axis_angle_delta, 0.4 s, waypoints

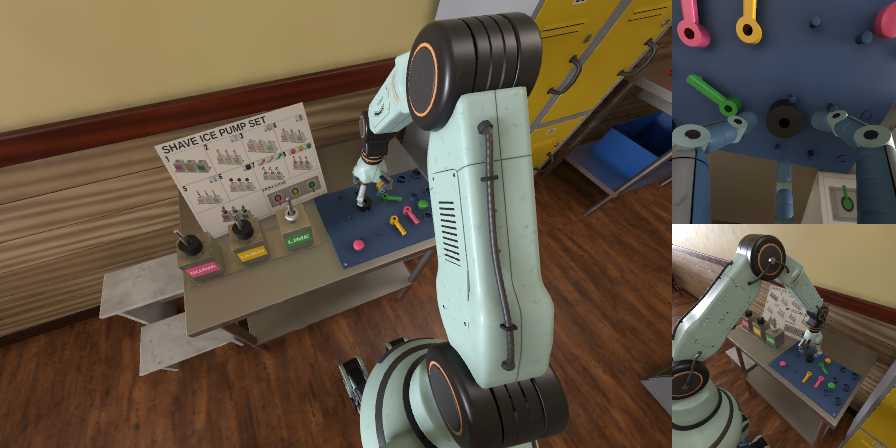R 499 -100 69, 0 0 -100, 28 96 0, 64, tips 0 -40 146, 34 20 147, -35 20 147. Base. Head -21 57. Camera 38 185 703, 51 -20 -84, -36 -93 0

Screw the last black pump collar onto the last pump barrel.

position: 0.2 0.0 -2.7; rotation: -0.57 -0.43 -0.70 0.1; gripper: 6.4; thumb: 0.0 0.0 0.0; index: 0.0 0.0 0.0; middle: 0.0 0.1 0.0
base: 0.0 0.0 0.0
